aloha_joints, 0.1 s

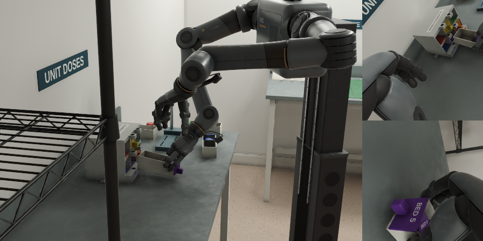R joints 67 31 -126 98 -14 -59 81, 468 -23 61, 51 -33 -79, 54 84 0, 52, tips 17 12 124, 27 80 125, 6 81 125, -14 42 57. L joints 26 89 -33 117 101 -48 -26, 523 291 310, 1 1 -100, -58 81 1, 72, tips 17 -2 124, 28 -91 125, 6 -91 124, -13 -40 66. Torso joints 884. Base. Camera 764 1594 771, -19 -93 -31, -98 20 0
[0.458, 1.547, -0.578, 2.046, 1.763, -0.842, -0.446, 0.75, 0.017, -0.002, 0.124, 0.028, -0.091, 0.125, 0.006, -0.091, 0.124, -0.013, -0.040, 0.066, 1.161, 0.541, -2.207, 1.705, -0.247, -1.037, 1.416, 0.54, 0.017, 0.012, 0.124, 0.027, 0.080, 0.125, 0.006, 0.081, 0.125, -0.014, 0.042, 0.057, 0.884, 0.000, 0.000, 0.000]

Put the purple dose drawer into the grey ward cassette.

[0.459, 1.549, -0.576, 2.047, 1.765, -0.844, -0.445, 0.75, 0.017, -0.002, 0.124, 0.028, -0.091, 0.125, 0.006, -0.091, 0.124, -0.013, -0.040, 0.066, 1.132, 0.552, -2.182, 1.684, -0.268, -1.031, 1.395, 0.39, 0.018, 0.037, 0.120, 0.026, 0.067, 0.123, 0.006, 0.068, 0.122, -0.013, 0.042, 0.057, 0.882, 0.000, 0.000, 0.000]
